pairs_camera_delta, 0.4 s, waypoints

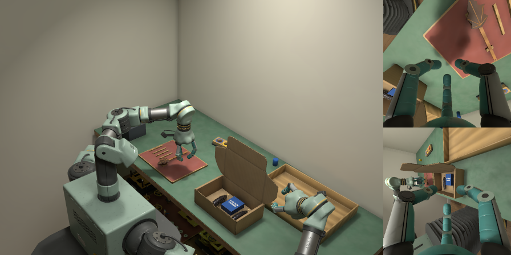R 322 259 1452, -22 7 97, -13 99 -10, 44, tips 0 -31 147, 26 15 147, -26 15 147. L -36 132 1903, -2 85 52, -52 -45 73, 31, tips 0 26 146, 18 -11 145, -19 -11 145. Base. Camera 2016, 2 -85 -52

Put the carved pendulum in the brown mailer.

R: position x=+0 y=+0 z=+0 rotation rx=-0.1 ry=+0.0 rz=+0.0 grip=+1 index index_x=+0 index_y=+0 index_z=+0 middle middle_x=+0 middle_y=+0 middle_z=+0 | L: position x=-48 y=-32 z=+88 rotation rx=+0.3 ry=-6.7 rz=-3.7 grip=-3 thumb thumb_x=+0 thumb_y=-4 thumb_z=+1 index index_x=+0 index_y=+0 index_z=+1 middle middle_x=+0 middle_y=+0 middle_z=+2 | base forward=+0 left=+0 turn_left=+0.0
